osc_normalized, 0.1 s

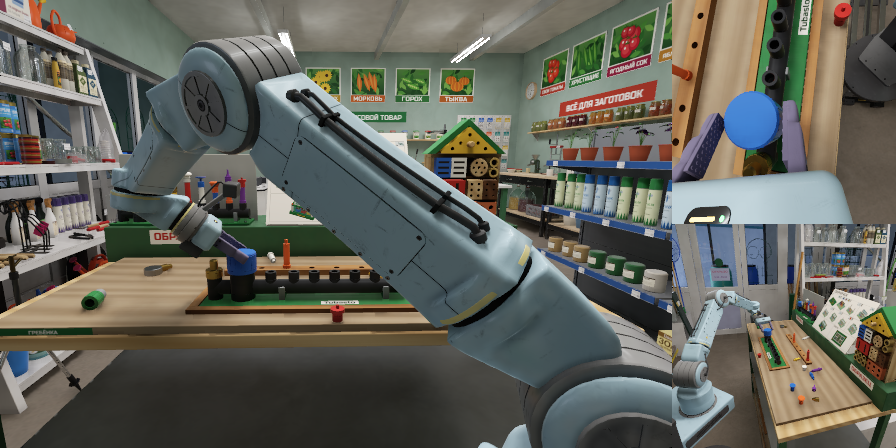R 592 -9 114, -39 -67 -63, -87 50 0, 62. Base. Camera 42 324 288, 67 -72 -18, -73 -69 0

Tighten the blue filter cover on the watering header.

[0.000, -0.006, -0.002, 0.175, -0.098, 0.014, -0.73, 0.000, 0.000, 0.000]
